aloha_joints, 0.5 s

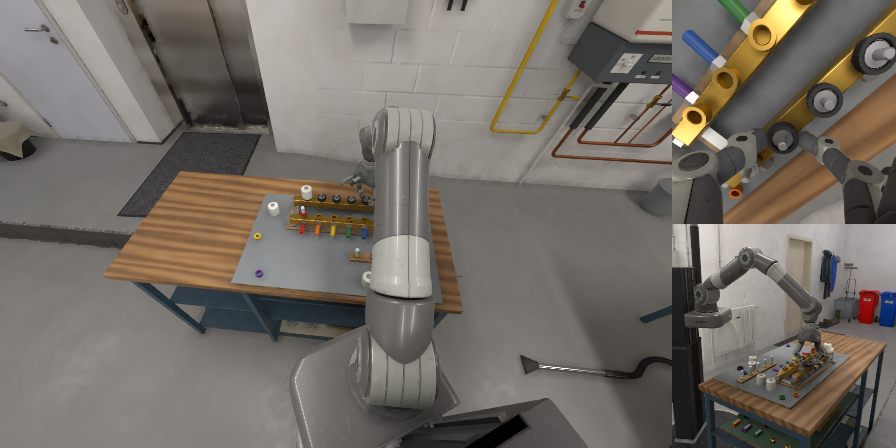R joints 27 52 4 76 -20 60 -52, 665 -277 101, 0 -1 -100, 97 23 0, 32, tips 0 -30 176, 30 124 158, 0 25 178, -30 121 160. Torso joints 837. Base. Head -22 51. Camera 10 127 861, 59 -24 -77, -38 -92 0
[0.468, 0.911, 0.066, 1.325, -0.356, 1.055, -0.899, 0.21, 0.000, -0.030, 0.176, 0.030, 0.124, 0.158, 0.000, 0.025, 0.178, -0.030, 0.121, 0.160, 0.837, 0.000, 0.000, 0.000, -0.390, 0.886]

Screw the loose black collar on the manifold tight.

[0.313, 0.920, -0.188, 1.322, -0.102, 1.071, 0.049, 0.10, 0.000, -0.019, 0.173, 0.030, 0.110, 0.169, 0.000, 0.011, 0.173, -0.030, 0.109, 0.169, 0.837, 0.000, 0.000, 0.000, -0.390, 0.886]
